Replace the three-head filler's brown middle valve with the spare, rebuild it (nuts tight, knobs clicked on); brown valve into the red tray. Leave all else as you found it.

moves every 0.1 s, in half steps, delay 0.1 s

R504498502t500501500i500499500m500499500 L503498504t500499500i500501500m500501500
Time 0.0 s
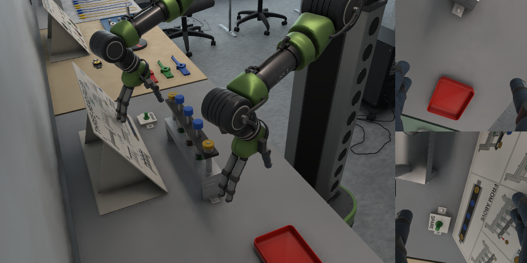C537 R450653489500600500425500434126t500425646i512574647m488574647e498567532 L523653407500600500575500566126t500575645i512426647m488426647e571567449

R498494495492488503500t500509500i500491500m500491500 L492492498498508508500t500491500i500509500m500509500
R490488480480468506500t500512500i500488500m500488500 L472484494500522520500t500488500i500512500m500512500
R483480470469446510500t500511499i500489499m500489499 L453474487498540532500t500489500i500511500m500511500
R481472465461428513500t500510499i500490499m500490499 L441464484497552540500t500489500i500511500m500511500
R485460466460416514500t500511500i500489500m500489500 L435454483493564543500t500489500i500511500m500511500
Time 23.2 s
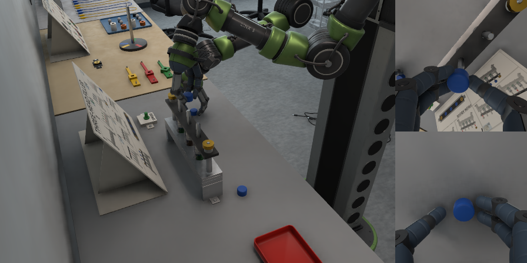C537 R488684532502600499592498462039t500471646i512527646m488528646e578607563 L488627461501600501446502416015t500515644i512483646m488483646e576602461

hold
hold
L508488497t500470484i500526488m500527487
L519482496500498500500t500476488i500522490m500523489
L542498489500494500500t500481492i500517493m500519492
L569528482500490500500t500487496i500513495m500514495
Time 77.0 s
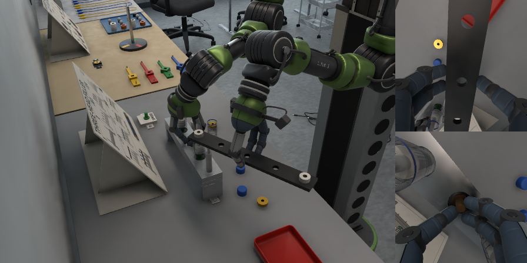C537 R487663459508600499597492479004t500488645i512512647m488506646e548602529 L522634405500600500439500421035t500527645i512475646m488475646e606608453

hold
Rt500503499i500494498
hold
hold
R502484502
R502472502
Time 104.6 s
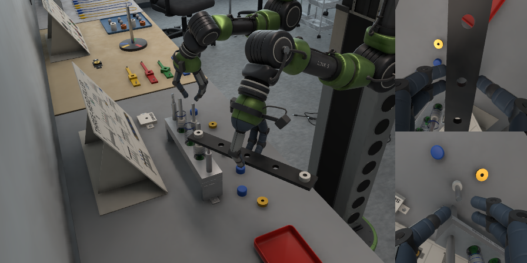C537 R488655509507600498592492462026t500478645i512521646m488521647e568608558 L522634405500600500439500421035t500527645i512475646m488475646e606608453

R500590500
R502582500
R502564502
R502538502
hold
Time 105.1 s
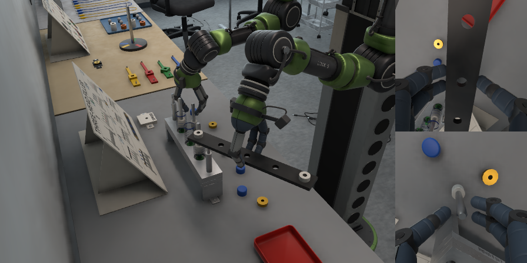C537 R488671509508600497592492462026t500478645i512521646m488521647e567608558 L522634405500600500439500421035t500527645i512475646m488475646e606608453

hold
hold
hold
hold
R502500500t500505500i500496500m500495500
hold
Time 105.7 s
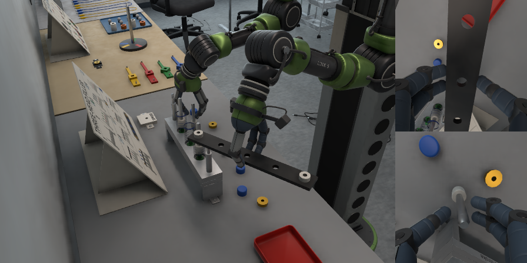C537 R488672509507600497592492462026t500478645i512521646m488521647e568608558 L522634405500600500439500421035t500527645i512475646m488475646e606608453

Rt500505500i500495500m500495500
Rt500505500i500495500m500495500
Rt500505500i500495500m500495500
Rt500505500i500495500m500495500 Li500509498m500512496
Rt500505500i500495500m500495500
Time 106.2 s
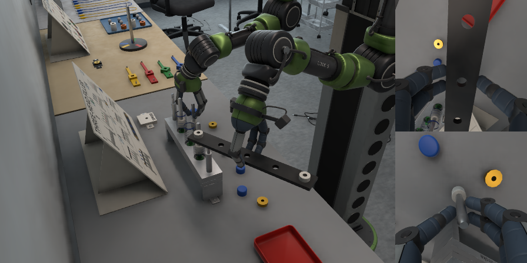C537 R488672509507600497592492462008t500487645i512513647m488512647e568608558 L522634405500600500439500421035t500527645i512475646m488475646e606608453

Rt500505500i500495500m500495500
Rt500499500i500500499m500495500
Rt500501500i500498500m500497500
Rt500505498i500496498m500498499
Rt500507497i500494498m500498498
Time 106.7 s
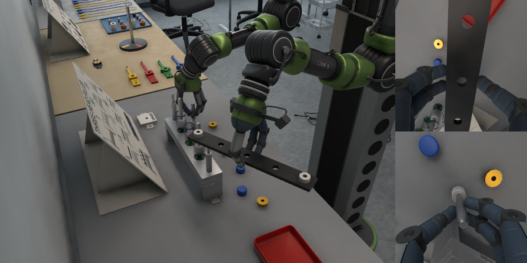C537 R488672509507600497592492462004t500488646i512512647m488507647e567608558 L522634405500600500439500421035t500527645i512475646m488475646e606608453

hold
Ri500493498m500498499
Rm500499500
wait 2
R502490502
R502480502
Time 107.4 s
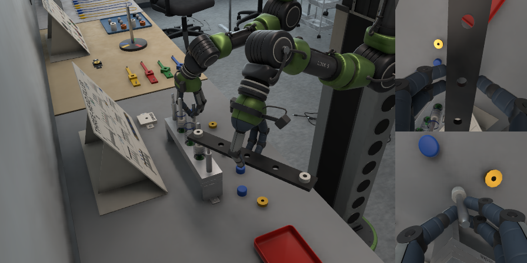C537 R488672509507600497592492462001t500491645i512512647m488504645e567608558 L522634405500600500439500421035t500527645i512475646m488475646e606608453

R502476502
R500476500
hold
R502490500
hold
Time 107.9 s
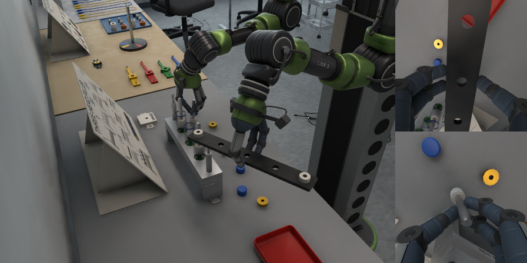C537 R488669509507600497592492462000t500491645i512512647m488504645e568608558 L522634405500600500439500421035t500527645i512475646m488475646e606608453

hold
hold
R507476493500498500500
R516452482
R529426457500496500500
R542410435502492498500t500504499i500492497
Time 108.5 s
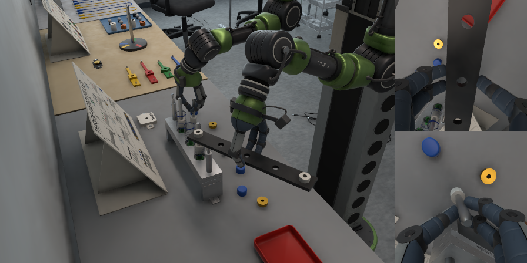C537 R489666508507600497592492462000t500491645i512512647m488504645e568608558 L522634405500600500439500421035t500527645i512475646m488475646e606608453

R545404415502490496500
R542400400503488494500
R534402391501488492500
R520404384501488492500
R505408380501488492500
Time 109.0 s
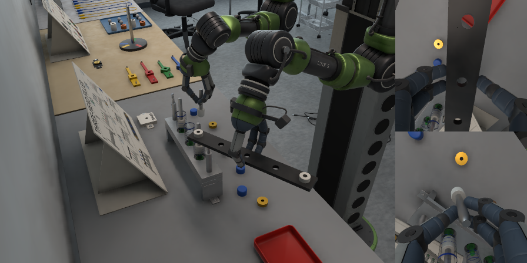C537 R496649493509600499594491467001t500490645i512512647m488504645e563608552 L522634405500600500439500421035t500527645i512475646m488475646e606608453

R489412378501488492500
R473420378501488494500
R458430382501488494500
R450452399501488494500
R449476419
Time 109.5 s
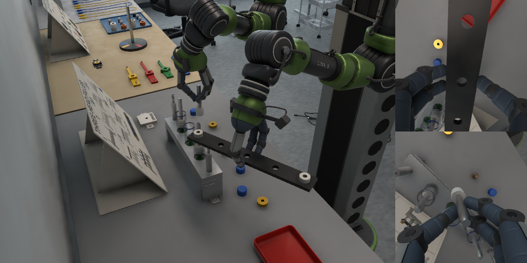C537 R493634470513599501596487475001t500490645i512512647m488504645e550603533 L522634405500600500439500421035t500527645i512475646m488475646e606608453

R464502449500494498500
R479518473
R493518491
hold
hold
